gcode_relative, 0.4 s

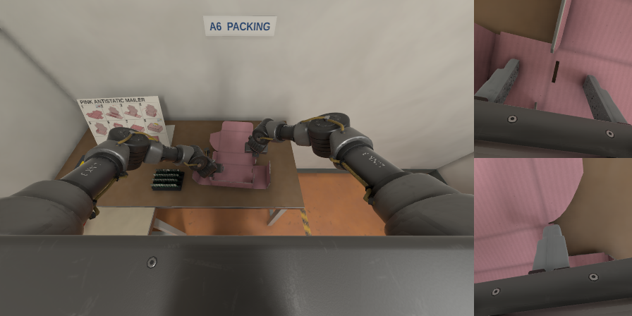R 628 -97 873, 40 -3 -92, -7 -100 0, 0. L 555 127 818, 47 -4 -88, -8 -100 0, 84. Base. Head 0 58. Camera 116 -1 1619, 53 0 -85, 0 -100 0

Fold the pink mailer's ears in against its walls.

T1 G91 G1 X-29.3 Y5.5 Z9.3 A-0.5 B-3.3 C0.0 S0.0
T2 G91 G1 X0.0 Y0.0 Z0.0 A0.0 B0.0 C0.0 S84.5
